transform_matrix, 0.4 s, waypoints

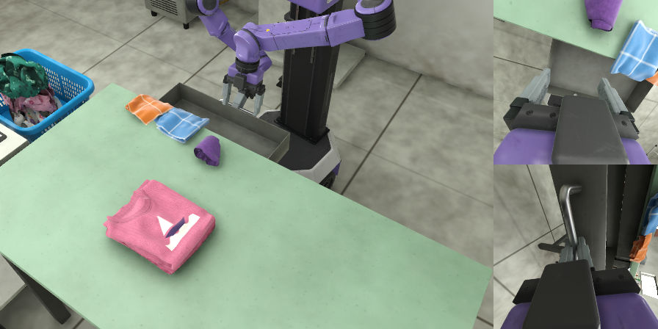R 326 -30 650, 86 15 -48, 48 7 88, 12. L 496 153 896, 24 3 -97, 24 -97 3, 94. Base. Camera 1268 846 1835, -49 -43 -76, -65 76 0
right matrix: -0.163 0.479 0.862 0.326 0.987 0.067 0.149 -0.030 0.014 0.875 -0.484 0.650; gripper: 0.012
left matrix: 0.940 0.244 0.238 0.496 0.243 -0.969 0.031 0.153 0.238 0.028 -0.971 0.896; gripper: 0.094
base: 0.000 0.000 0.000

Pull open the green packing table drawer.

right matrix: -0.175 0.478 0.861 0.311 0.985 0.084 0.153 -0.032 0.001 0.874 -0.485 0.650; gripper: 0.008
left matrix: 0.940 0.244 0.238 0.496 0.243 -0.969 0.032 0.153 0.239 0.028 -0.971 0.897
